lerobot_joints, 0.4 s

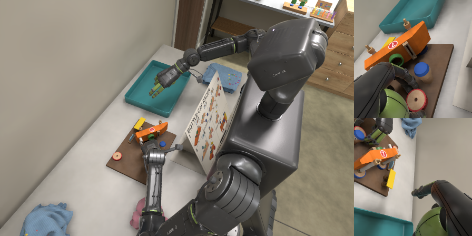R joints 58 78 -78 115 87 -29 -48, 448 -272 175, 41 -5 -91, 31 95 9, 96, tips 15 -12 123, 24 102 126, 6 106 126, -10 40 66, -21 39 60. L joints 23 29 -65 111 26 -56 27, 334 -16 28, -11 -13 -99, -72 69 -1, 39, tips 15 -18 125, 24 -72 126, 7 -73 125, -10 -40 66, -21 -39 59. Torso joints 474. Base. Camera 132 454 963, 17 -60 -78, -91 -40 11
{"right_j1.pos": 57.8, "right_j2.pos": 77.8, "right_j3.pos": -77.8, "right_j4.pos": 115.1, "right_j5.pos": 87.3, "right_j6.pos": -28.6, "right_j7.pos": -48.2, "right_grip.pos": 100, "right_thumb_x.pos": 15.3, "right_thumb_y.pos": -12.3, "right_thumb_z.pos": 122.9, "right_index_x.pos": 23.6, "right_index_y.pos": 101.7, "right_index_z.pos": 125.6, "right_middle_x.pos": 5.9, "right_middle_y.pos": 106.4, "right_middle_z.pos": 125.6, "right_ring_x.pos": -9.7, "right_ring_y.pos": 40.4, "right_ring_z.pos": 65.9, "right_little_x.pos": -21.0, "right_little_y.pos": 39.2, "right_little_z.pos": 59.6, "left_j1.pos": 23.3, "left_j2.pos": 29.0, "left_j3.pos": -64.5, "left_j4.pos": 111.2, "left_j5.pos": 26.3, "left_j6.pos": -56.2, "left_j7.pos": 27.3, "left_grip.pos": 41, "left_thumb_x.pos": 14.8, "left_thumb_y.pos": -18.3, "left_thumb_z.pos": 124.7, "left_index_x.pos": 23.9, "left_index_y.pos": -71.9, "left_index_z.pos": 125.8, "left_middle_x.pos": 6.7, "left_middle_y.pos": -72.7, "left_middle_z.pos": 125.3, "left_ring_x.pos": -10.1, "left_ring_y.pos": -40.3, "left_ring_z.pos": 65.9, "left_little_x.pos": -21.4, "left_little_y.pos": -39.3, "left_little_z.pos": 59.4, "t1.pos": 473.8, "forward.pos": 0.0, "left.pos": 0.0, "turn_left.pos": 0.0}

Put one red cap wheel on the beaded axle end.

{"right_j1.pos": 57.8, "right_j2.pos": 77.8, "right_j3.pos": -77.8, "right_j4.pos": 115.1, "right_j5.pos": 87.3, "right_j6.pos": -28.6, "right_j7.pos": -48.2, "right_grip.pos": 100, "right_thumb_x.pos": 15.2, "right_thumb_y.pos": -12.5, "right_thumb_z.pos": 123.4, "right_index_x.pos": 24.0, "right_index_y.pos": 106.1, "right_index_z.pos": 123.7, "right_middle_x.pos": 5.9, "right_middle_y.pos": 106.0, "right_middle_z.pos": 125.3, "right_ring_x.pos": -9.8, "right_ring_y.pos": 40.4, "right_ring_z.pos": 65.9, "right_little_x.pos": -20.7, "right_little_y.pos": 39.3, "right_little_z.pos": 59.7, "left_j1.pos": 23.3, "left_j2.pos": 29.0, "left_j3.pos": -64.6, "left_j4.pos": 110.9, "left_j5.pos": 26.4, "left_j6.pos": -56.4, "left_j7.pos": 27.3, "left_grip.pos": 23, "left_thumb_x.pos": 15.1, "left_thumb_y.pos": -30.6, "left_thumb_z.pos": 122.6, "left_index_x.pos": 22.8, "left_index_y.pos": -64.7, "left_index_z.pos": 124.7, "left_middle_x.pos": 5.8, "left_middle_y.pos": -67.5, "left_middle_z.pos": 124.5, "left_ring_x.pos": -10.1, "left_ring_y.pos": -40.3, "left_ring_z.pos": 63.9, "left_little_x.pos": -21.4, "left_little_y.pos": -39.3, "left_little_z.pos": 57.4, "t1.pos": 473.8, "forward.pos": 0.0, "left.pos": 0.0, "turn_left.pos": 0.0}
